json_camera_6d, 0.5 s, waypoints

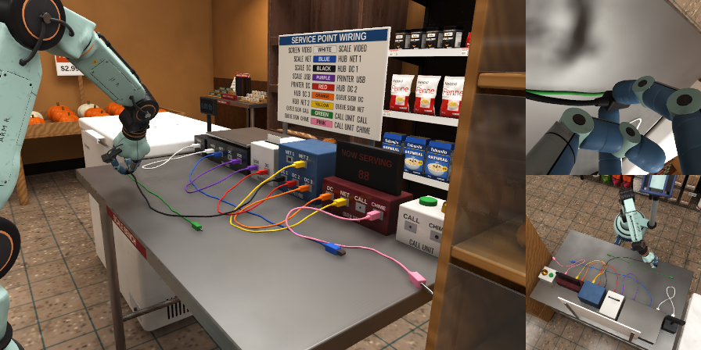R -386 -13 1119, -35 64 68, -47 -75 47, 19, tips 0 28 101, 11 2 143, -12 2 143. Base. Camera 1153, 1 -96 -28
{"arm": {"position": [-0.386, -0.013, 1.119], "rotation": [-0.815, 0.155, -0.559, -0.466, -0.749, 0.471], "gripper": 0.019, "thumb": [0.000, 0.028, 0.101], "index": [0.011, 0.002, 0.143], "middle": [-0.012, 0.002, 0.143]}, "base": [0.000, 0.000, 0.000]}

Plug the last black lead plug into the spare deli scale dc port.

{"arm": {"position": [-0.297, -0.059, 1.159], "rotation": [-1.000, 0.000, -0.031, -0.019, -0.789, 0.614], "gripper": 0.005, "thumb": [0.000, 0.028, 0.102], "index": [-0.007, -0.001, 0.132], "middle": [0.007, -0.001, 0.133]}, "base": [0.000, 0.000, 0.000]}
